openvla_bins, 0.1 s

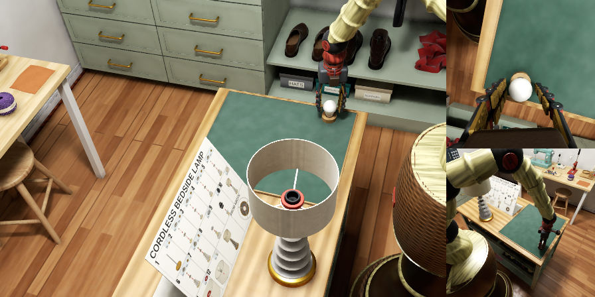R 376 -153 1842, 9 67 74, -100 6 7, 60. Base. Camera 1383, -9 -66 -75

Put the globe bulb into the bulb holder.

128 128 128 128 128 128 84 128 128 128
